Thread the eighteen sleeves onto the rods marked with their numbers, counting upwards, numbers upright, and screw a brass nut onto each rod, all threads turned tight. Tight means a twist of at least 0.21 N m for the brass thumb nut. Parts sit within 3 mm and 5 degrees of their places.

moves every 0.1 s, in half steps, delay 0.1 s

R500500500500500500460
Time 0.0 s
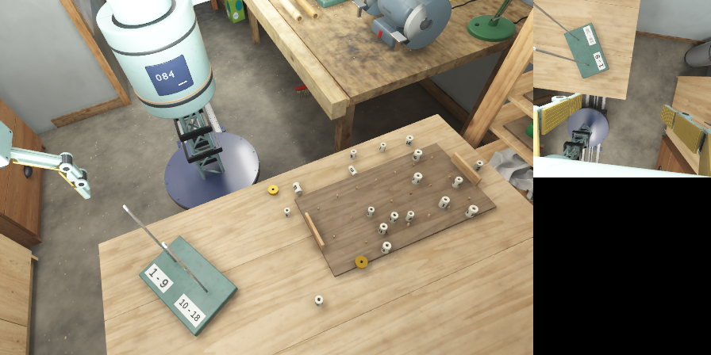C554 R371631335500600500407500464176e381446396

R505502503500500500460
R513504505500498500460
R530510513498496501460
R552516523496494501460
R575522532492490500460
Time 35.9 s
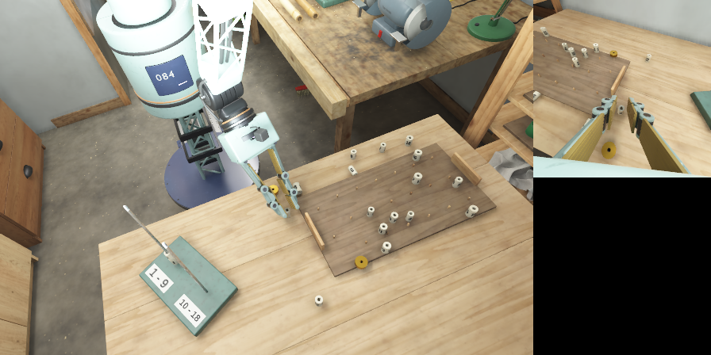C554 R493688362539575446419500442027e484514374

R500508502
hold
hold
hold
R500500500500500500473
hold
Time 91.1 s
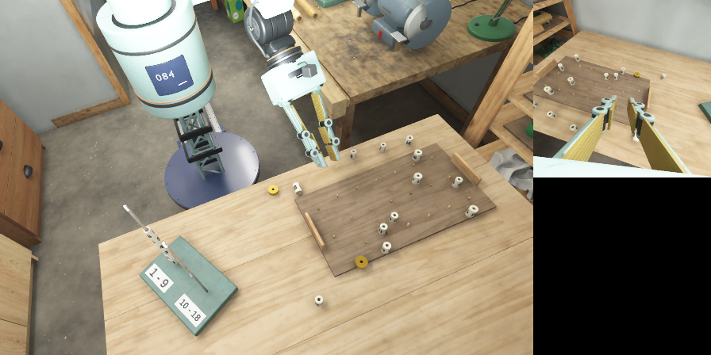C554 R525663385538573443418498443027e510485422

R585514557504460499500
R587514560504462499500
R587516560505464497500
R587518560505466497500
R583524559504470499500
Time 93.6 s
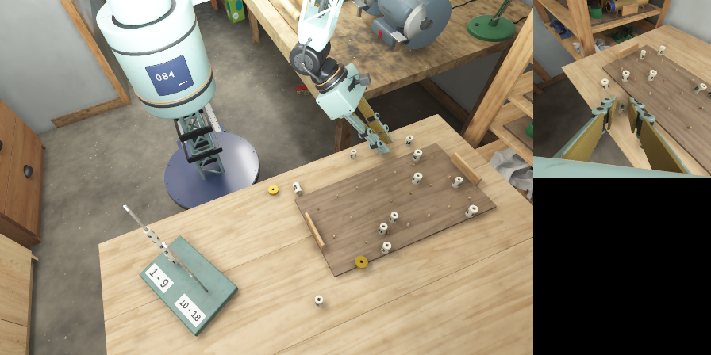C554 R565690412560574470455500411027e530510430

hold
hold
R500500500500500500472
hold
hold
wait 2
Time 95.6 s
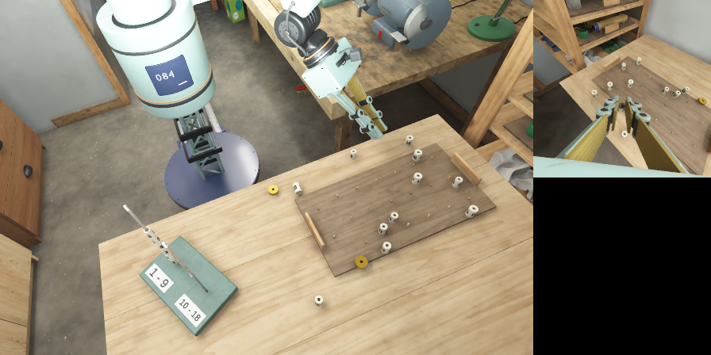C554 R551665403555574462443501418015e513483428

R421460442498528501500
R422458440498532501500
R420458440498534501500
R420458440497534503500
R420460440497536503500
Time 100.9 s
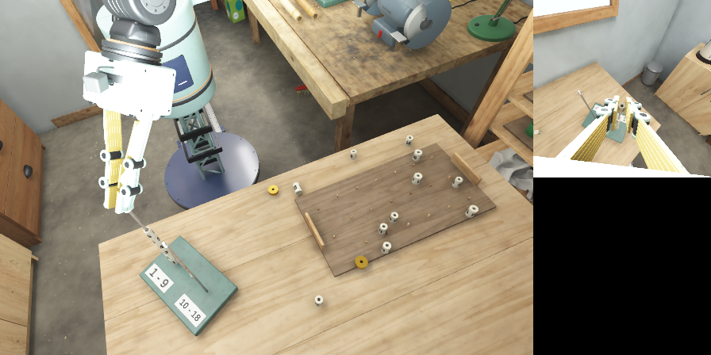C554 R421618331470574440411500545015e434441410

R500560500
R500566500
R500562500
R500552500
R500538500
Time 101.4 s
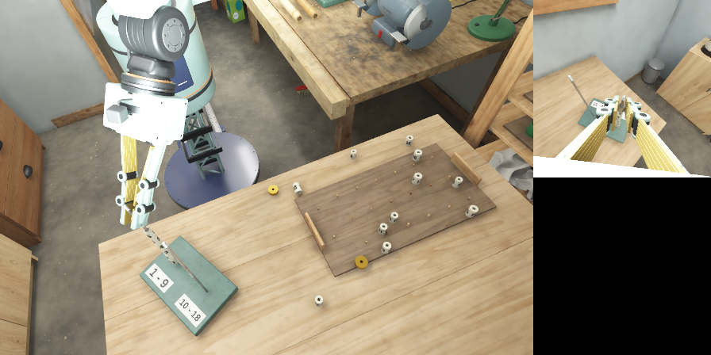C554 R421636330470574440411500545015e441456394

R500528500
R500514500
R500506500
hold
hold
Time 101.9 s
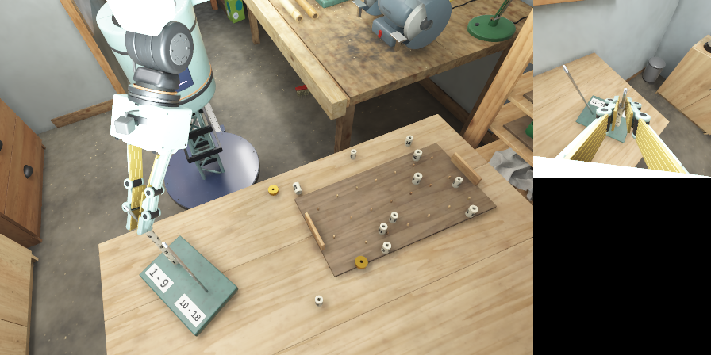C554 R421639331470574440411500545015e442459391

hold
R500500500500500500513
hold
hold
hold
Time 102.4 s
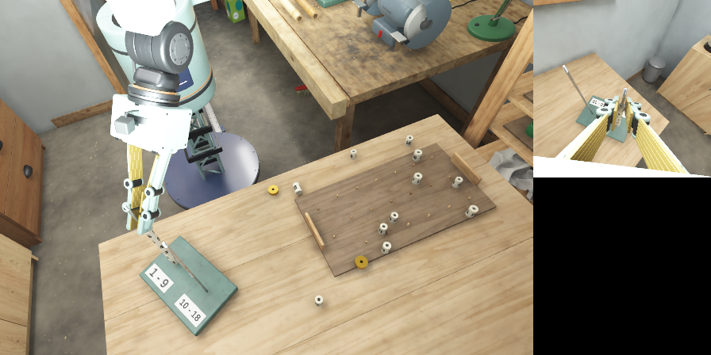C554 R421639331470574440411500545018e442459391

hold
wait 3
R503500507
R508500518
R520500538
R533502551500498500500
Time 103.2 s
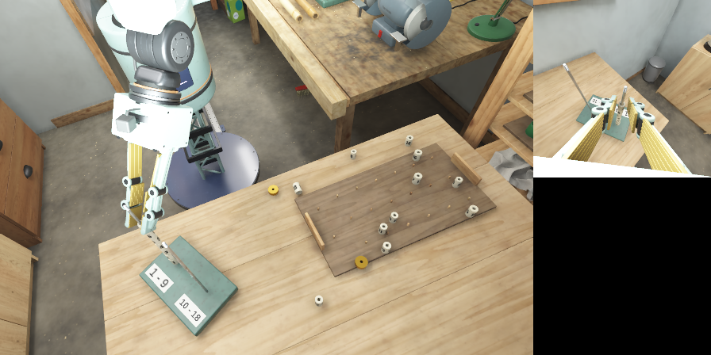C554 R422639333470574440411500545028e445459392

R555504552500492500500
R576510543502486500500
R592514528502482500500
R599520517502478500500
R603522518502474500500
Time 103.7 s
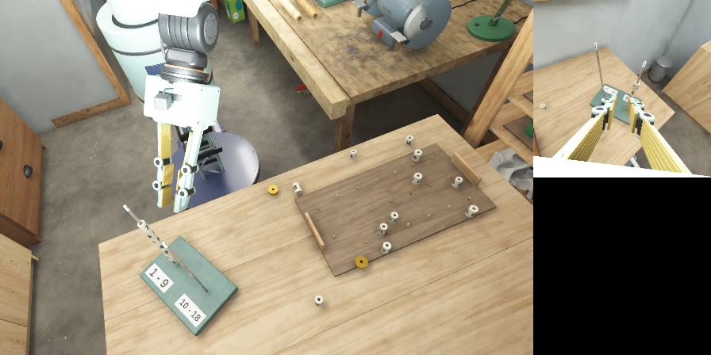C554 R441641344477574437406500535028e462461399

R603524526500472498500
R602522530500470498500
R599522532500466498500
R601522534503464497500
R598522536503464497500
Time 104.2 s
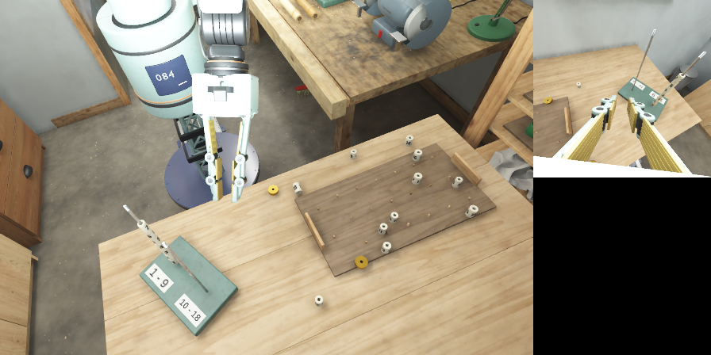C554 R468648352493574433400498509028e479468405

R598524538501462496500
R597524542501460496500
R593522543501460496500
R590522544503460497500
R586524543503460497500
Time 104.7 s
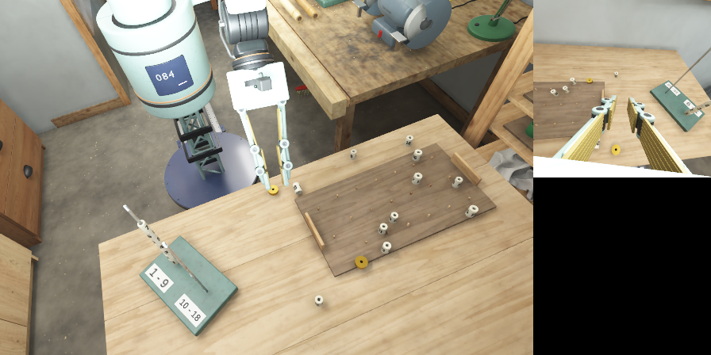C554 R491653362513574434402498479028e490473409

R585522547503460497500
R583522550503460497500
R582524554503460497500
R581524558501460496500
R582524563501460496500
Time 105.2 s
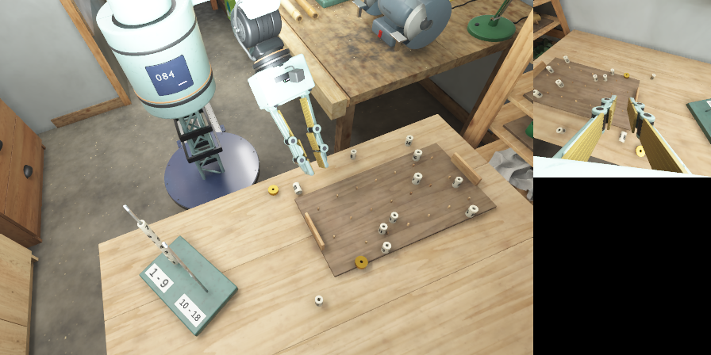C554 R516660377536574444417498445028e501481414

R581526566503460497500
R576526568503462497500
R562530576503466497500
R548534581503470497500
R542542574502474499500
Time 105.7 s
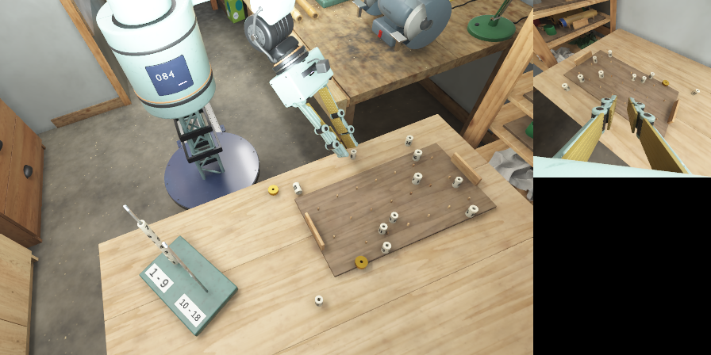C554 R535667396552574457438498422028e513490420

R537550560502478499500
R529546536
R517538514503494497500
R507524504
R502510500
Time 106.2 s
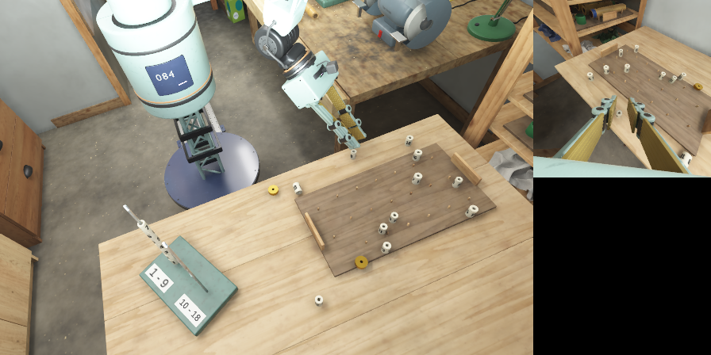C554 R543678408557574464447499415028e521502422

R500502502502498500500
hold
hold
hold
hold
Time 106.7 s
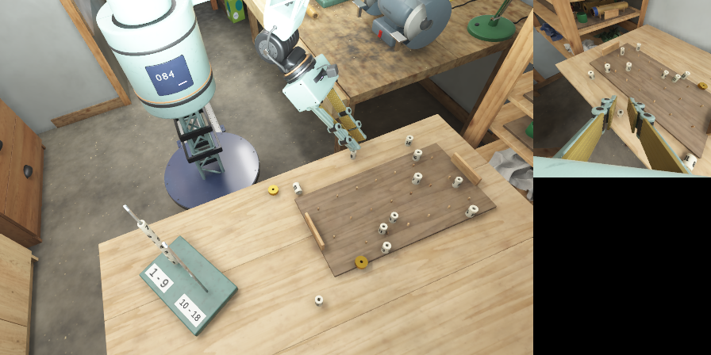C554 R543679408557574465448500415028e521502421

R500508498
R500516500
R500532500
R500544500
R499544498
R498534500
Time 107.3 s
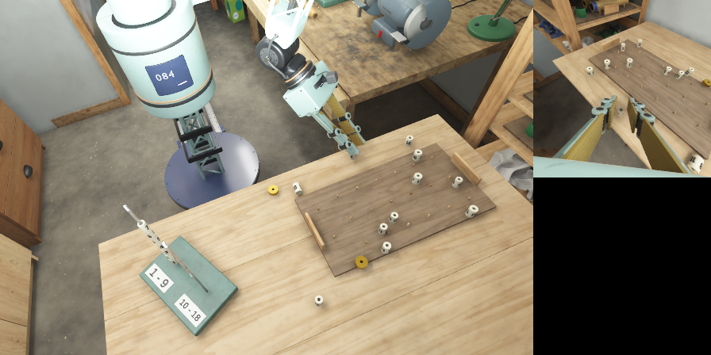C554 R543685408557575465448500415028e524509419

R498518501
hold
R500502500
hold
hold
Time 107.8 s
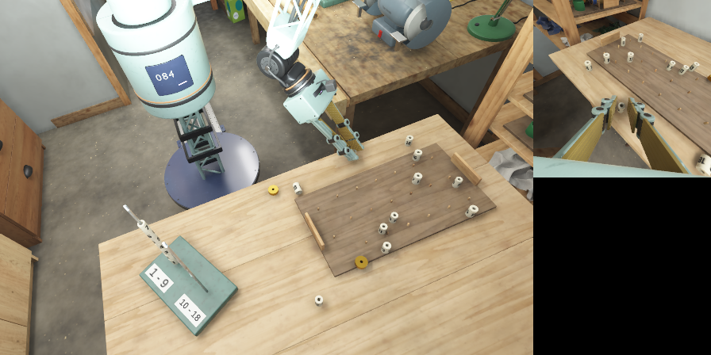C554 R543690408557574465448500415028e526515418

hold
R500498500500500500472
hold
R500500500
hold
hold
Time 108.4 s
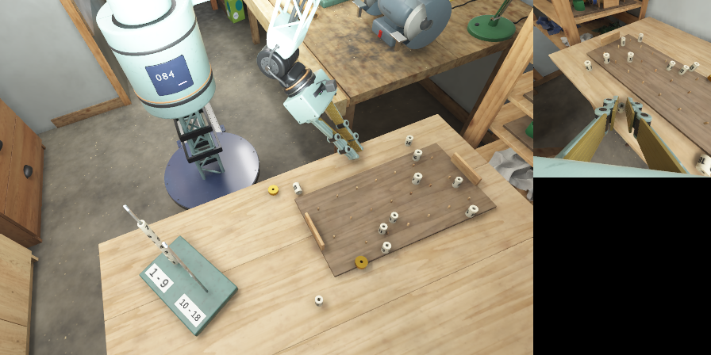C554 R543690407557574465448500415016e525515418

hold
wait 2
R500492500
R500478500
R500454498
R497432493500502500500
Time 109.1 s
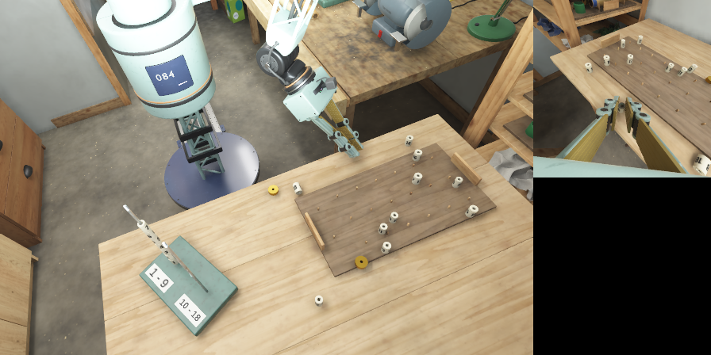C554 R543685407557574465448500415015e524509419

R491418477500508500500
R483416457500516500500
R467428439500522500500
R452440427500524502500
R442448425500528502500
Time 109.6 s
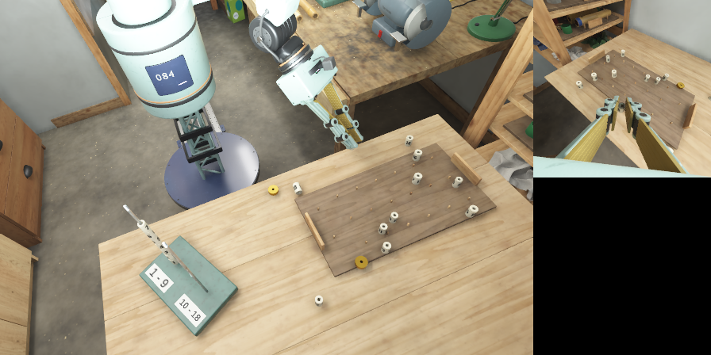C554 R536665395552575458436501423015e509486419

R433450427498532501500
R428450431498534501500
R425452433498536501500
R423452434498536501500
R423452436497538503500
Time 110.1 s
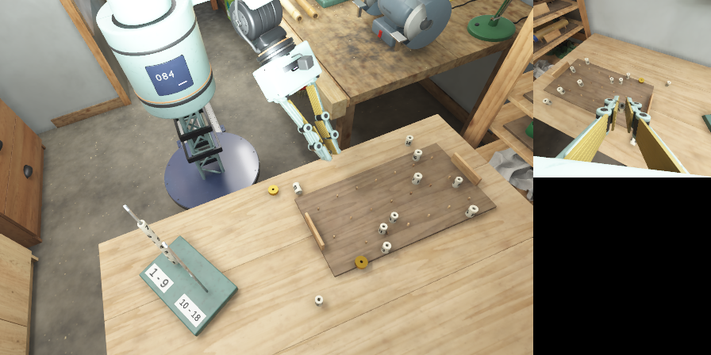C554 R517651377538575446417502444015e492471415

R420452440497540503500
R417452443497540503500
R414454445497540503500
R412454448497538503500
R410454454497538503500
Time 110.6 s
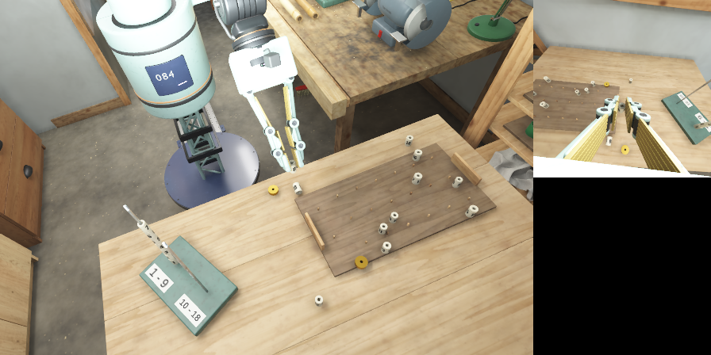C554 R494639361518575436403502474015e477457417

R410454456497538503500
R407456457497538503500
R405456459499538506500
R406454461499536504500
R406454461499536504500
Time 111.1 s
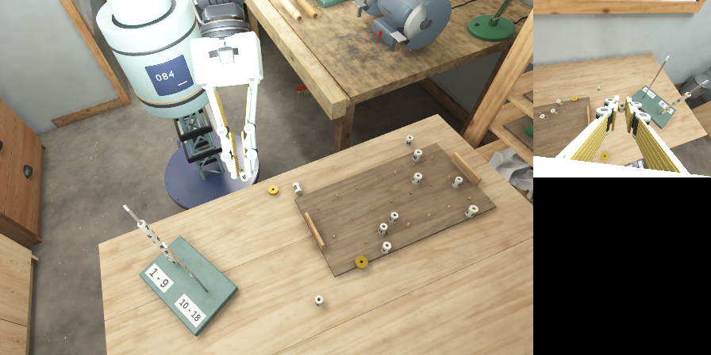C554 R471627351499575434400502503015e464448418

R404456463497534503500
R404456463497532503500
R404456461497530503500
R404458461499528504500
R402462464499526504500
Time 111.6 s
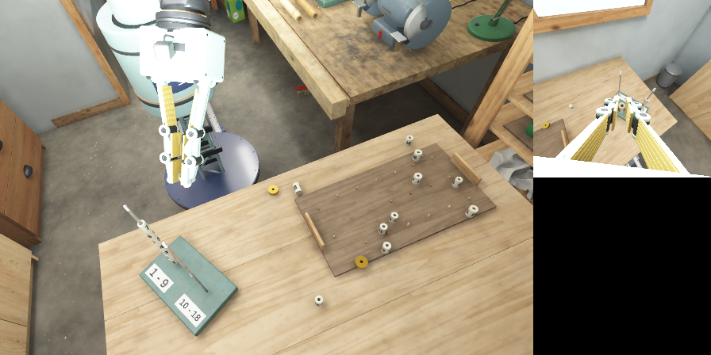C554 R446615341481575437405502530015e447439421

R404466465499522504500
R412474465497518503500
R426484466497512503500
R449502473
R471516483499504504500
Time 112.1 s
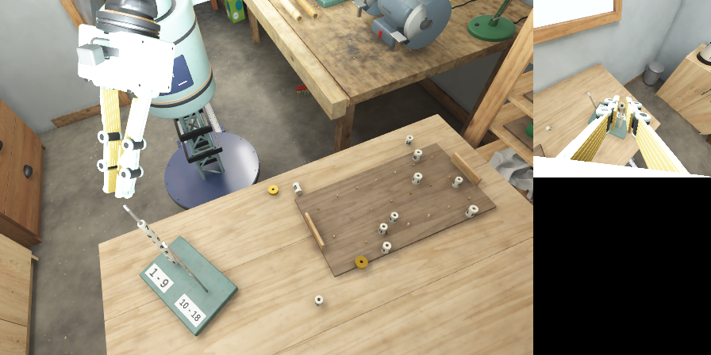C554 R422609332472575441410501544015e430434419

R490516491
R497508497
hold
R500502500
hold
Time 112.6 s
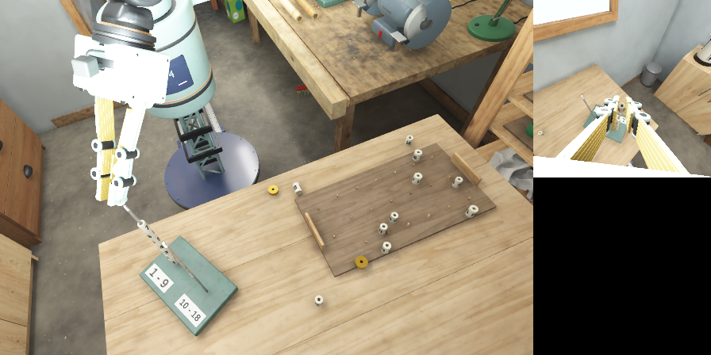C554 R421611331470574440411500545015e431436416

hold
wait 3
R500502500
R500506500
R500510500
R500512500
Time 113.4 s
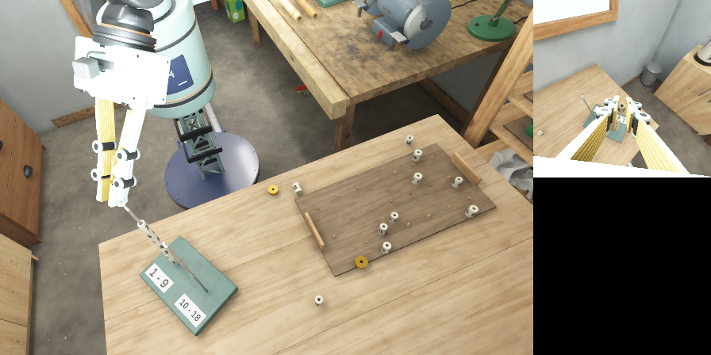C554 R421612331470575441411500545015e431437416

R500512500
R500512500
R500510500
R500510500
R500508500
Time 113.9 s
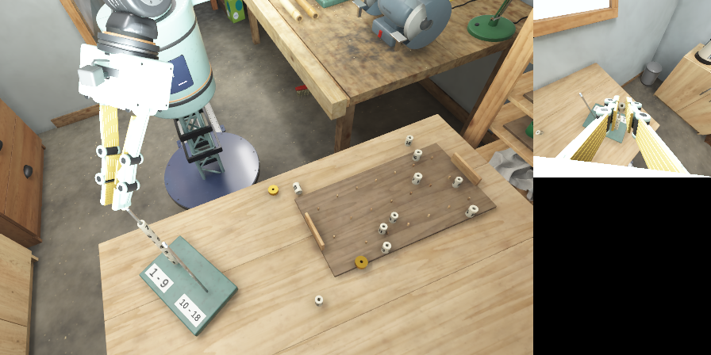C554 R421615331470575441411500545015e433439413

hold
hold
hold
R500506498
R500516500
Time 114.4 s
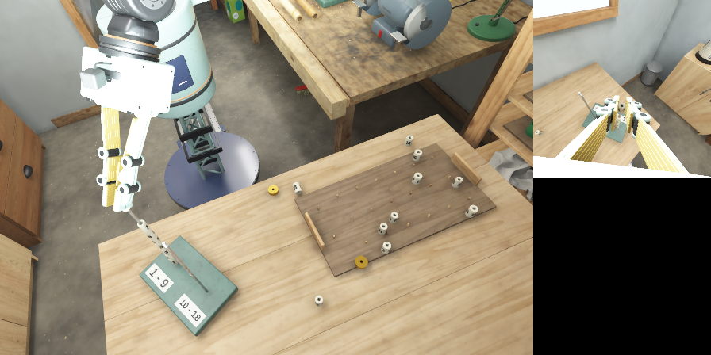C554 R421616331470575441411500545015e433440412

R500532500
R500546500
R502552500
R500552500
R500540500
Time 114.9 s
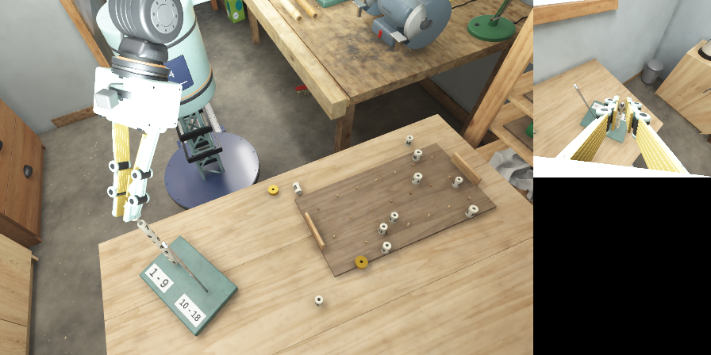C554 R421626331470574441411500545015e437446403

R500528500
R500512500
R500506500
hold
hold
